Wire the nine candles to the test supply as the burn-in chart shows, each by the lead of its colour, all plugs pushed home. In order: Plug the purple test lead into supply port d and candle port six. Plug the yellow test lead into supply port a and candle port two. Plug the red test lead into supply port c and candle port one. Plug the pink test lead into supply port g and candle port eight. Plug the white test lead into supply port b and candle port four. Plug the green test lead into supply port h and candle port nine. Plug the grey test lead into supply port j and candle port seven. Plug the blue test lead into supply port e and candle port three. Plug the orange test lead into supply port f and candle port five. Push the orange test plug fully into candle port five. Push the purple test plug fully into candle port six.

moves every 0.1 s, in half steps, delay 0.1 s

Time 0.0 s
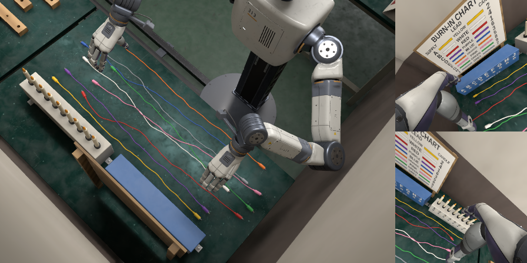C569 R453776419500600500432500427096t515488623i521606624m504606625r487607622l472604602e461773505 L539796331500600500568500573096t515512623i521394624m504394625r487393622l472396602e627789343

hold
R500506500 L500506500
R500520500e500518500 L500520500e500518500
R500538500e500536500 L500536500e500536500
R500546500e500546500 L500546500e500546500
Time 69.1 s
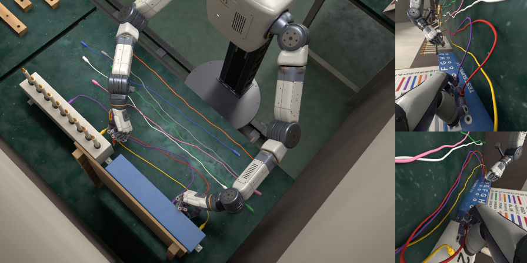C569 R447856376443566451573512432000t518542605i519552607m506545563r490543555l478542551e462827494 L514857306447567448570500428001t519465606i520442608m507455562r490457555l478458551e605822374

R501500501t501509495i502491494m500500502r500500502l501499501
R503496503t500500499i500500498m500500504r500497503l502497503
R501492501t500492502i499508500m500500506r500498506l501498507
R501492501t500490503i499510501m500499509r500498508l501498507
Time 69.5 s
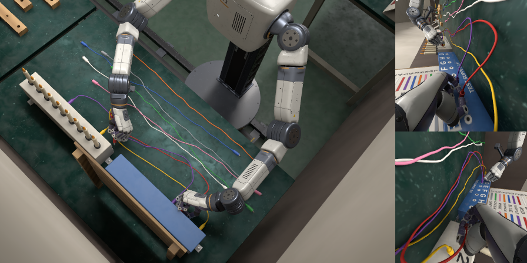C569 R447855376443566451573512432000t518540605i519554607m506545566r490541559l479540554e461827495 L514857306447567448570500428001t519465606i520442608m507455562r490457555l478458551e605822374

R501494501t500492502
Rm500499504r500500504l500500502
Rm500500502l500500501
hold
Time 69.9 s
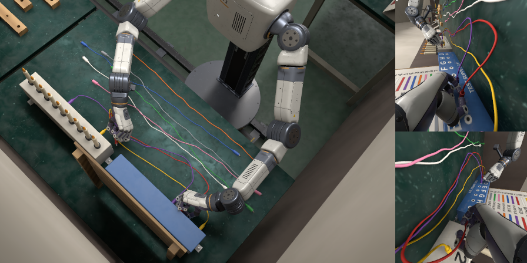C569 R448854377443566451573512432005t518533607i518562608m507543573r490540565l479539559e461827495 L514857306447567448570500428001t519465606i520442608m507455562r490457555l478458551e605822374

hold
hold
hold
hold
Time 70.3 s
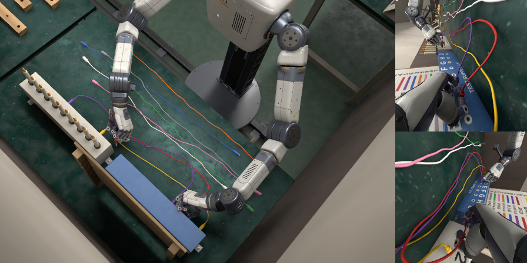C569 R448854377443566451573512432005t518533606i518562608m507544574r490540566l479539559e461827495 L514857306447567448570500428001t519465606i520442608m507455562r490457555l478458551e605822374

R500498500
hold
R500500500
hold
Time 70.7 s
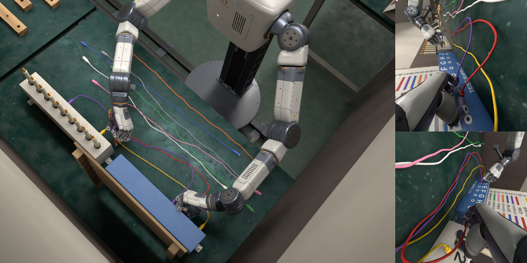C569 R448854377443566451573512432005t518533606i518562608m507544574r490540566l479539559e461827495 L514857306447567448570500428001t519465606i520442608m507455562r490457555l478458551e605822374

hold
hold
R507500507
R515498516
R522498523
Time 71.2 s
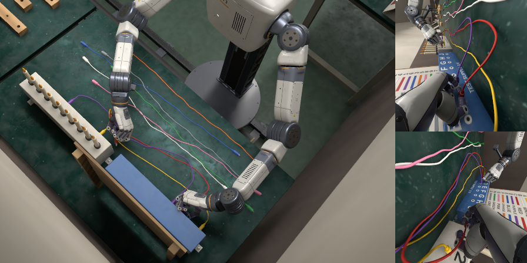C569 R448854377443566451573512432005t518533606i518562608m507544574r490540566l479539559e461827496 L514857306447567448570500428001t519465606i520442608m507455562r490457555l478458551e605822374

R520500527500502500500
R519502529500508500500
R518504530499518499500
R513504532496530498500
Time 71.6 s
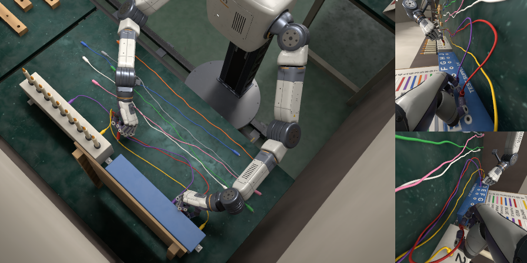C569 R452854383442566452571512431005t518533607i518562608m507544574r490540566l479539559e461830501 L514857306447567448570500428001t519465606i520442608m507455562r490457555l478458551e605822374

R509506533496536498500
R505506534496538498500
R499508534496540498500
R498510535494540500500
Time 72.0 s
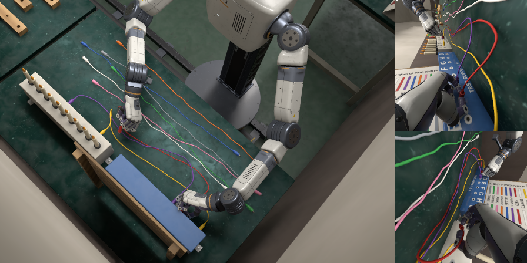C569 R454854390434565464554509417005t518533607i518562608m507544574r490540566l479539559e466837505 L514857306447567448570500428001t519465606i520442608m507455562r490457555l478458551e605822374

R496510534494540500500
R496510534496540498500
R495510532496540498500
R495512532496540498500
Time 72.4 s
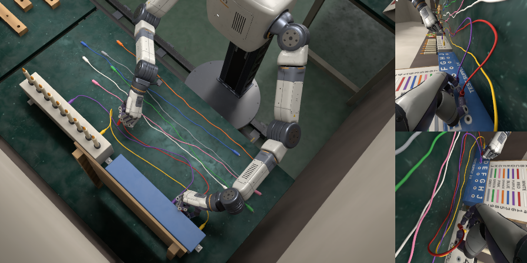C569 R453856398427565481529505405005t518533607i518562608m507544574r490540566l479539559e475844508 L514857306447567448570500428001t519465606i520442608m507455562r490457555l478458551e605822374

R495514532494540500500
R498518530494540500500
R499522528497540500500
R501526524497540500500
